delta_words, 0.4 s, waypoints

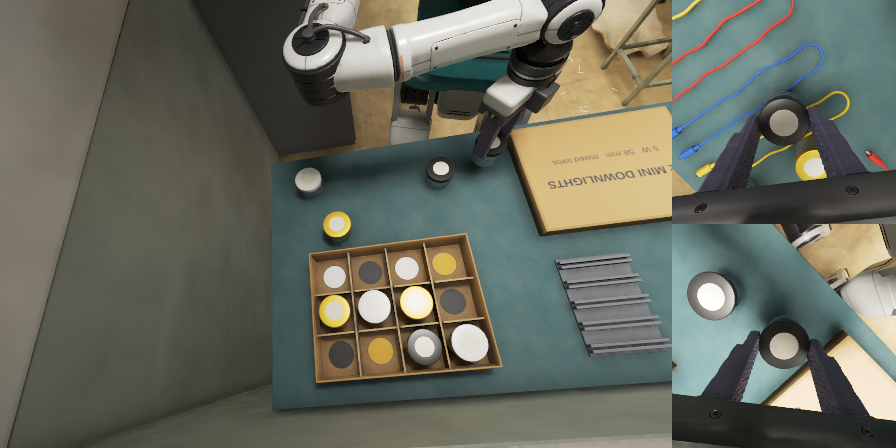R 232 535 374, 0 100 0, 77 0 64, 56. L 987 533 292, 0 100 0, -34 0 -94, 56. Base. Camera 1425, -13 92 37, 99 14 0

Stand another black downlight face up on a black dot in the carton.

R left 84 up 41 cw 1 close 9 L left 91 up 38 near 22 cw 1 close 9 B500500500
